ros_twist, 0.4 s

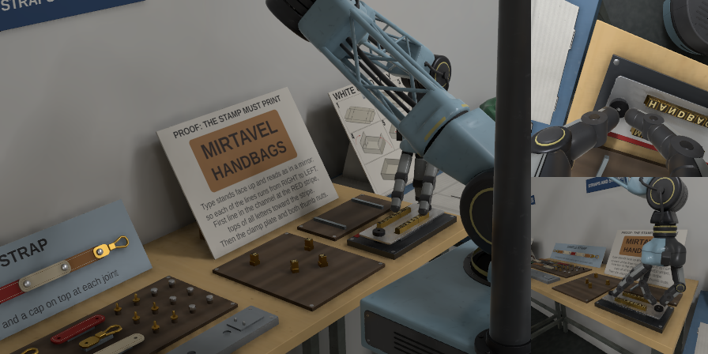R 547 -398 58, 0 0 -100, -38 92 0, 6, tips 0 -13 175, 30 126 155, 0 16 180, -30 126 155. Base. Camera -606 1072 809, 71 -61 -35, -67 -74 -6

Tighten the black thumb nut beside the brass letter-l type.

twist: {linear: {x: 0.000, y: 0.000, z: 0.002}, angular: {x: 0.00, y: 0.00, z: 0.00}}
gripper: {position: 0.001}
thumb: {thumb_x: 0.000, thumb_y: 0.000, thumb_z: 0.000}
index: {index_x: 0.000, index_y: 0.000, index_z: 0.000}
middle: {middle_x: 0.000, middle_y: -0.018, middle_z: -0.007}
ring: {ring_x: 0.000, ring_y: 0.000, ring_z: 0.000}
cmd_vel: {linear: {x: 0.000, y: 0.000}, angular: {z: 0.000}}
